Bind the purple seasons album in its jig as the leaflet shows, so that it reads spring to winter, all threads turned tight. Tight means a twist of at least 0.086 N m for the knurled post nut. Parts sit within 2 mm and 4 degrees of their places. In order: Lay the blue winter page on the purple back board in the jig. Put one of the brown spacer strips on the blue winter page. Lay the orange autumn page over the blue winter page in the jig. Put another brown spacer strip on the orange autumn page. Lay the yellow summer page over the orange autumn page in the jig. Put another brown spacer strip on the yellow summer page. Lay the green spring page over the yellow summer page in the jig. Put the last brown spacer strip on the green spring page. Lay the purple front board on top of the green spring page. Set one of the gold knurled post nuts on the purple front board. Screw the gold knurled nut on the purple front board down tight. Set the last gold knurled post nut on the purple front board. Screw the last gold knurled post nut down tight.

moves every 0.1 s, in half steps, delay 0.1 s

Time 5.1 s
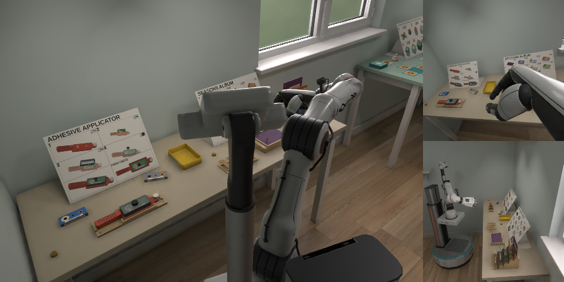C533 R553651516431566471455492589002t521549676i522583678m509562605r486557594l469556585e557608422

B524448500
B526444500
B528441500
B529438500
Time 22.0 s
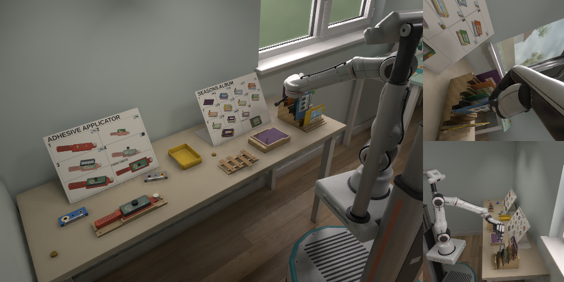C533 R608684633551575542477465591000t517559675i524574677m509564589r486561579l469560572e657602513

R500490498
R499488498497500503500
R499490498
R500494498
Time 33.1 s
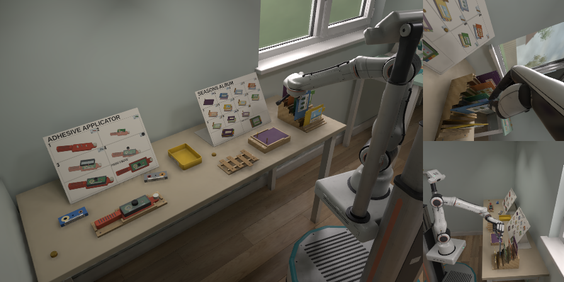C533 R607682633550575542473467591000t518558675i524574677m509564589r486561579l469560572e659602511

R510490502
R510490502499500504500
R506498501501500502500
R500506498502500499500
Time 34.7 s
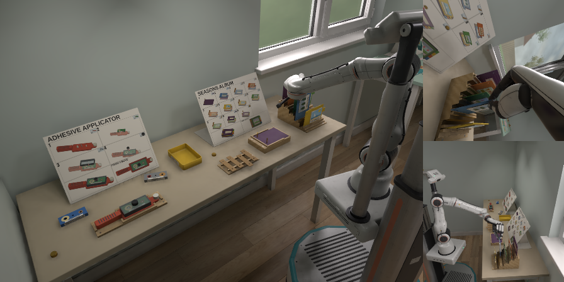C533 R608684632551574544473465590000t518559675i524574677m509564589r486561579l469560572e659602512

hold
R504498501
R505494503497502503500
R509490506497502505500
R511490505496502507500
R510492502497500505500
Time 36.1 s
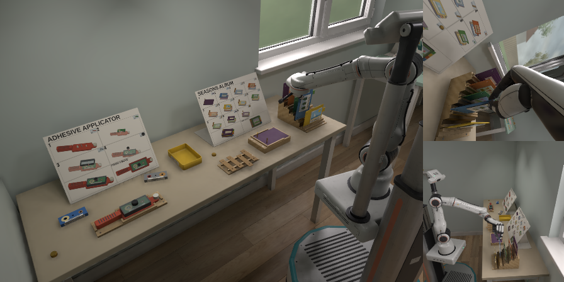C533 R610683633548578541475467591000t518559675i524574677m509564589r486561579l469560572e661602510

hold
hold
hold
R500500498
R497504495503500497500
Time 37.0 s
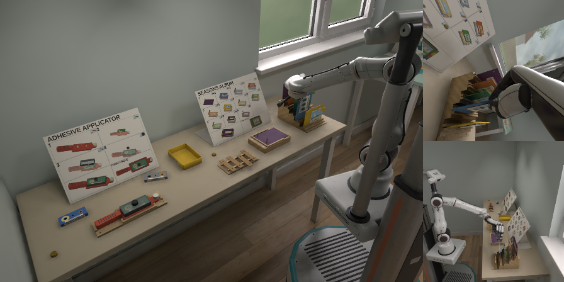C533 R608685632550574544474465590000t518559675i524574677m509564589r486561579l469560572e659602512

R497506495503500497500
R499504498500500498500
R500502498500500498500
hold
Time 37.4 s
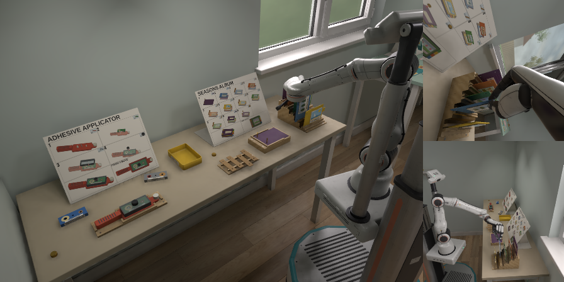C533 R608686632552573545473464589000t518559675i524574677m509564589r486561579l469560572e657602513

hold
Rt515533485i506470485
Rt507516495i502486495
Rt500499500i500501500
hold
Rt501499500i500501500
Rt501499500i500501500
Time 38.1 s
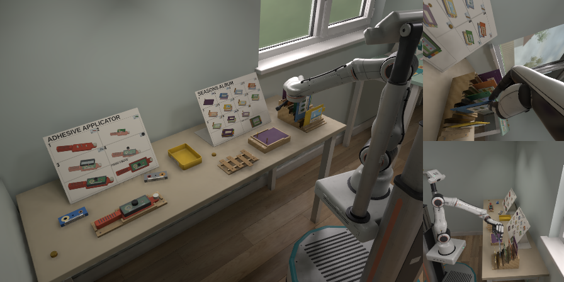C533 R608686632552573545473464589000t517556675i523576678m509564589r486561579l469560572e657602513

Rt501497500i499503500
Rt503492500i499508499m500497505r500498506l501498505
Rt504491501i499509500m500496508r500498505l500498504
Rt502495501i499506500m500500508r500497509l501497508
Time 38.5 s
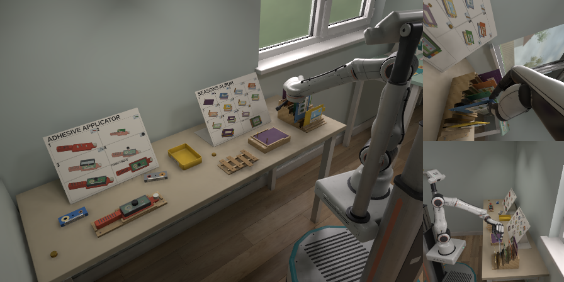C533 R608686632552573545473464589002t520549675i523583677m509561594r486560584l469558576e657602513

Rt501499501i499502501m500500505r500500506l500499505
R508496502493496504500m500500503r500501505l501500504
R513492507483490510500m500500503r500500503l501500502
R516490510480488514500m500500503r500500503l501500502
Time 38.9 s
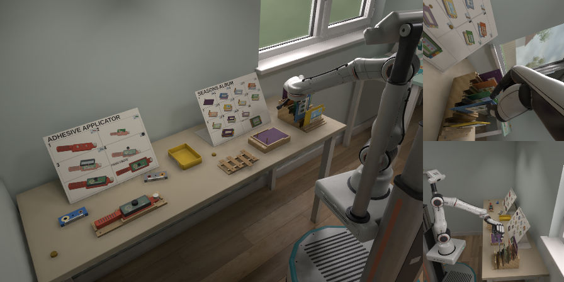C533 R609686632548577542471469591005t521548676i522585678m509561599r486559590l469557581e660602511

R514488510482490514500m500500503r500499502l500500502
R515490508484492515500m499500503r500499502l500500502
R515490508486492515500m499500503
R515492508486492515500m500500503r500499501l501499501
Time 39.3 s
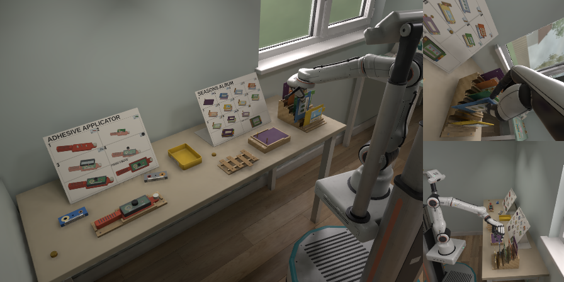C533 R611685634538586534467478592004t521548676i522585678m509561603r486558593l469556584e664602506

R513492507486492515500m500501502l501499501
R513494507488490514500
R513494507488490514500
R515494508488492514500
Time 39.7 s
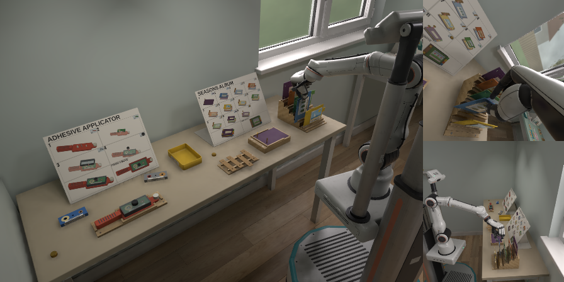C533 R613684635526592527463484591005t521548676i522585678m509562605r486557594l470555585e665602503

R514494510488492514500
R513496507488492514500
R513498507487492513500
R513498507488492514500
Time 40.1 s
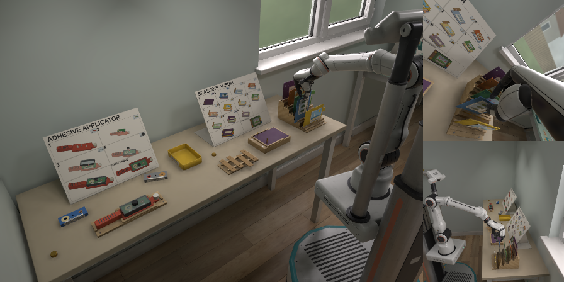C533 R615684637516597520459488590005t521548676i522585678m509562605r486557594l470555585e663602503

R513498507488490516500
R513498507488490516500
R513498507488492514500
R513498507490492514500
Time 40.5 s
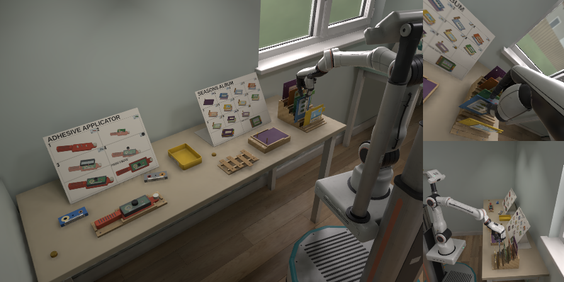C533 R617684638505599512453492588005t521548676i522585678m509562605r486557594l470555585e661602506

R512496509490492516500
R513498507490490516500
R513500507490490514500
R516500510487494520500
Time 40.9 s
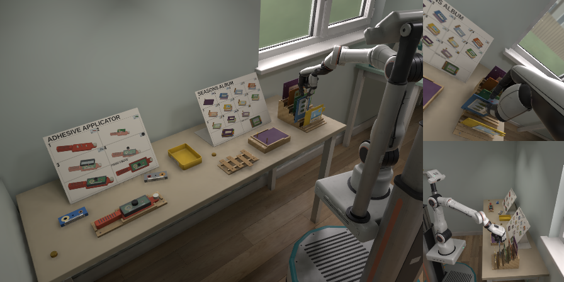C533 R619683639493600505448492585005t521548676i522585678m509562605r486557594l470555585e660602511

R521500515482498524500
R525502516479500528500
R525502516478500530500
R525504516478500530500
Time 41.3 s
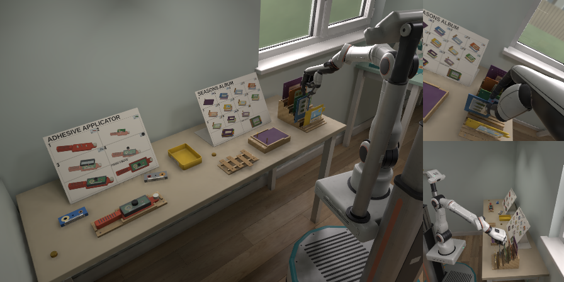C533 R622684642473596490448494585005t521548676i522585678m509562605r486557594l470555585e660602522

R525508516478500530500
R523510514478502530500
R523512514479502528500
R516508510485500521500
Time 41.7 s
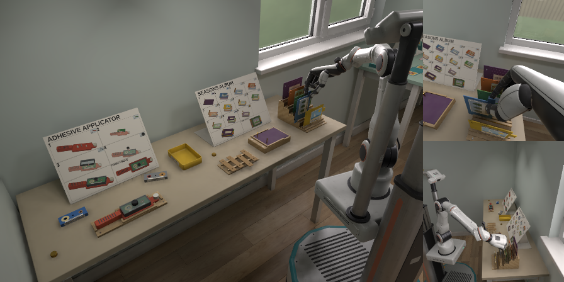C533 R626685645453585476450497587005t521548676i522585678m509562605r486557594l470555585e664605535

R509504504
R502498499497500503500
hold
hold
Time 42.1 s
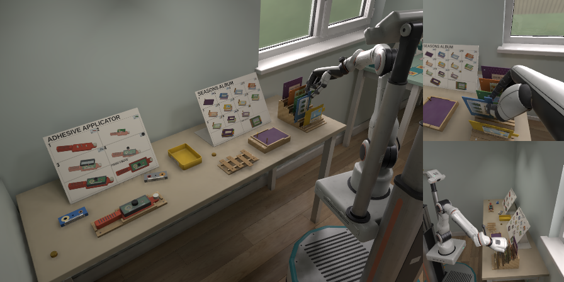C533 R627685645449581473450497587005t521548676i522585678m509562605r486557594l470555585e665606539

hold
hold
R499498498
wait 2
R496506491502500500500
R492512484504500501500
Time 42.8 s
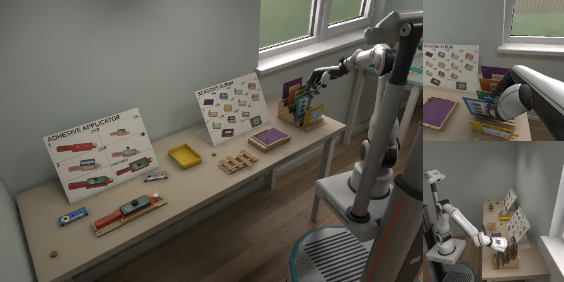C533 R627686645449582473450497587005t521548676i522585678m509562605r486557594l470555585e665606538

R490514483506502501500
R491512486506502501500
R495508488
hold
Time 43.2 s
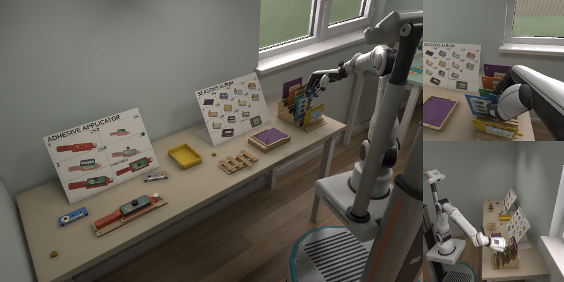C533 R625689642448582476451494587005t521548676i522585678m509562605r486557594l470555585e664605535

hold
Rt500502500i500497500
Rt500505500i501495500
Ri501495500
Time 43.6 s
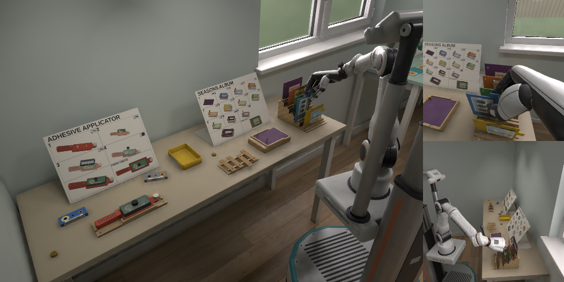C533 R624689642448582476451494587002t521550676i522582678m509562605r486557594l470555585e664605535

Rt500504500i501494500
Rt500504500i500495500
Rt500504500i500494500
Rt500501500i500498499
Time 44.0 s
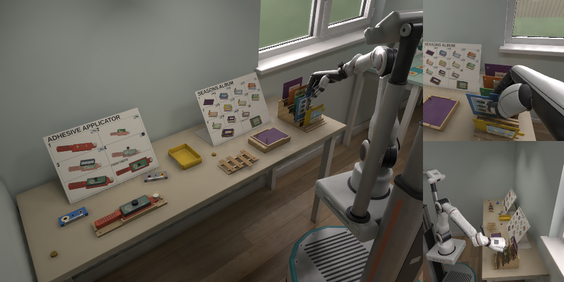C533 R624689642448582476451494587000t521554677i523578679m509562605r486557594l470555585e664605535

Rt501514495i503484494m500500498r500500498l500500498
Rt503528488i506470485m500500495r500500496l501500496
Rt505540481i508463479r500500496
R500496498m500500495r500500496l501501496
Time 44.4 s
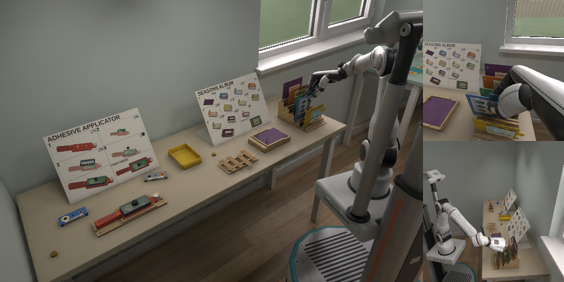C533 R624689642448582476451494587000t521556676i523575678m509562601r486557590l470555581e664605535

R499484498t505539482i508460479m500500496r500500496l501501496
R494474492t505538483m500500496r500500496
R478470480m500500496r499501496l500501497
R460470470m500500496r499501496l500501497
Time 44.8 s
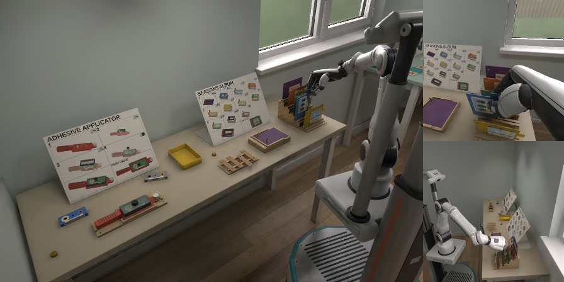C533 R622685640448582476451494587000t521557676i523576679m509562596r486557585l470557577e663604532

R442476457i508458479m500500496r500501496l500501497
R434484449498502501500m500500496r500501497l500501497
R442492449491506502500
R460498460485512505500m500501497r499502498l500501498
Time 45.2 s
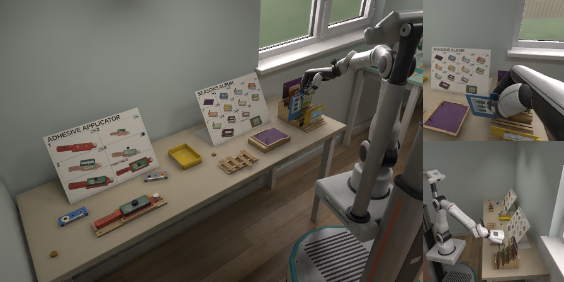C533 R609681631447581475453496588000t521556676i523576679m509562591r486558581l469558573e661602521

R478506470476518505500
R490512475472522506500
R495514476470524505500i508459478r500502499l500501500
R495516476470524505500
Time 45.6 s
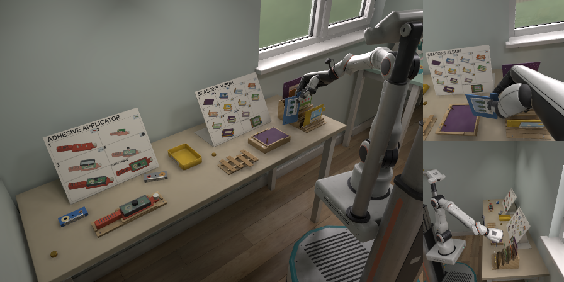C533 R605683624439573469467512594000t521556676i523576679m509563589r486560580l469559572e660602516

R495516478472522506500
R495516476472522504500
R495514476470522503500
R495514476470524503500
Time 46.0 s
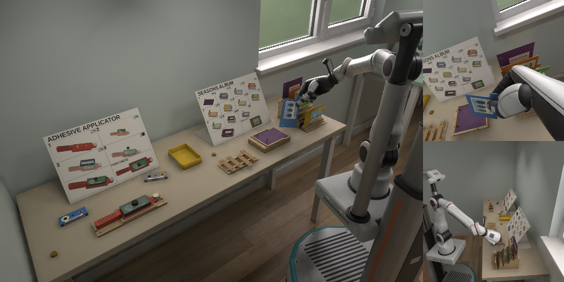C533 R604686619431564466483532593000t521556676i523575679m509563589r486561580l469560572e660602513

R495516476470524505500
R496516474470522505500
R496516474470522503500
R493516476472522504500
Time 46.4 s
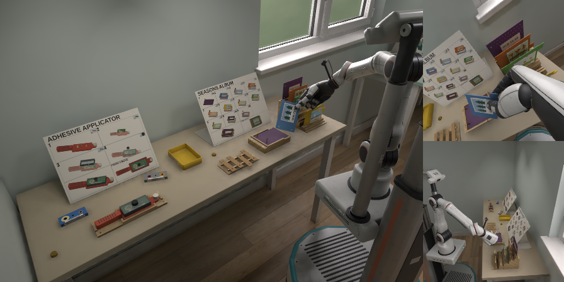C533 R602690614422553466499553585000t521556676i523575679m509563589r486561580l469560572e660602510

R493516476472522506500
R495516476470522505500
R497518479470522503500
R495520485470522503500
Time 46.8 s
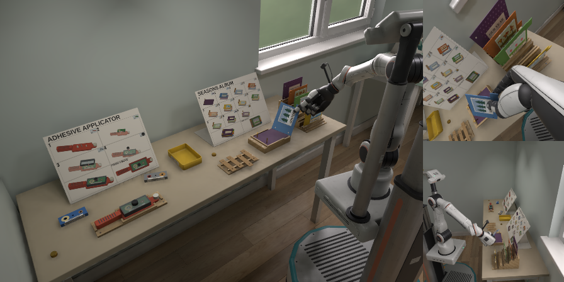C533 R600693609414542471510570571000t521556676i523575679m509563589r486561580l469560572e660602508

R496524491470522505500
R497526497470522505500
R496528499470522503500
R496530499470524503500
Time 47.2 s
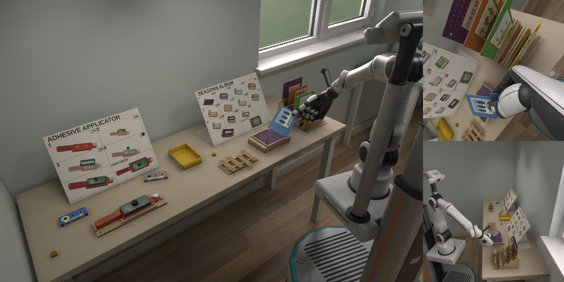C533 R599698608408533478518585550000t521556676i523575679m509563589r486561580l469560572e660602511

R496528499472524504500
R496528499472524506500
R496528499472522506500
R496528499470522503500
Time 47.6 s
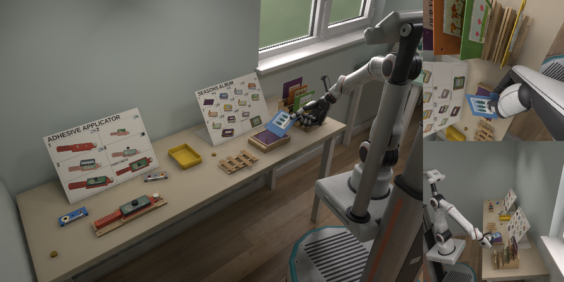C533 R597704609404525489522594527000t521556676i523575679m509563589r486561580l469560572e660602516

R496526499472522504500
R496522499476520505500
R498516500483514502500
R500510500489508502500
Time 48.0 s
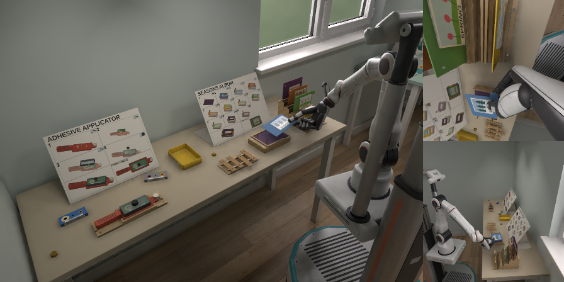C533 R596709609402522499522597506000t521556676i523575679m509563589r486561580l469560572e659602520

R500504500494504501500
hold
hold
hold
hold
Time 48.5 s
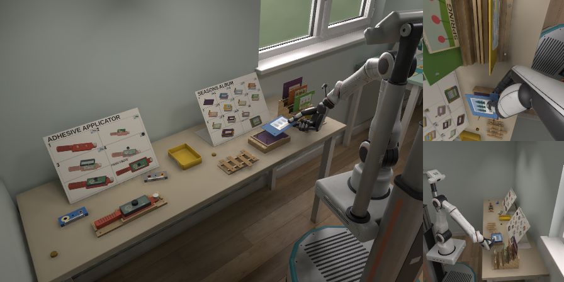C533 R596710610402522500522598503000t521556676i523575679m509563589r486561580l469560572e659602521

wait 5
R490498491498502501500
R478498482496502501500
R471498477496500501500
R469496476494500501500t506538483m500501500
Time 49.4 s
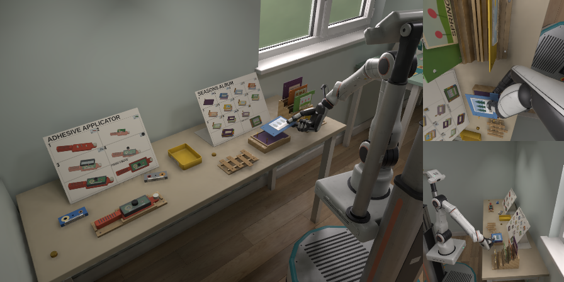C533 R593710607402521500521598501000t521556676i523575679m509563589r486561580l469560572e659602519

R469496476494500501500
R474498479496500501500
R483502486
R490504491
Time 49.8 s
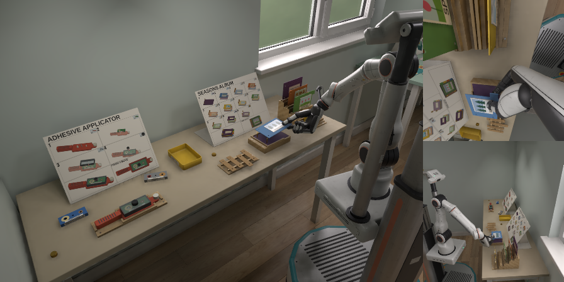C533 R586710603402521500521598497000t521556676i523575679m509564589r486561580l469560572e659602517

R495506495
R499506498
R500504498
R500504498
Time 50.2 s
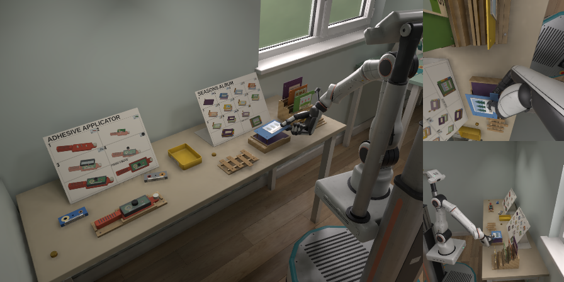C533 R585711602402521500521598497000t521556676i523575679m509564589r486561580l469560572e659602518

R500504500
R502506500
R502506500
R502506500
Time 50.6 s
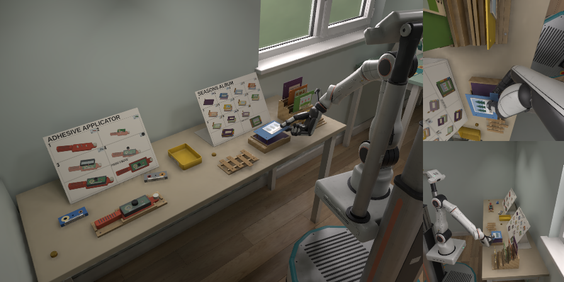C533 R585712602402521500521598497000t521556676i523575679m509564589r486561580l469560572e658602519

R502506500
R500506498500500498500
hold
hold
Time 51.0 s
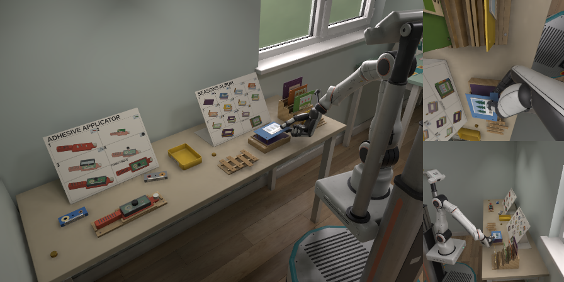C533 R585714602402521500521598497000t522556676i523575679m509564589r486561580l469560572e658602520

hold
R502492500
R502484500
R500482498
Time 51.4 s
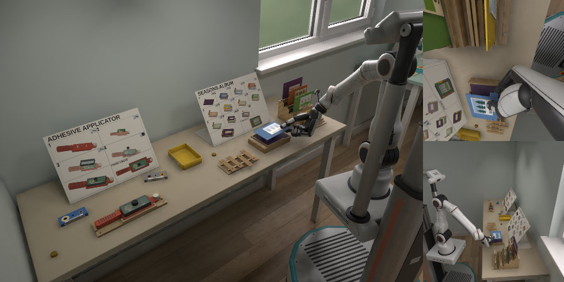C533 R585712602402521500521598497000t522556676i523576679m509564589r486561580l469560572e658602518

R500484498500498500500
R500488500
hold
hold
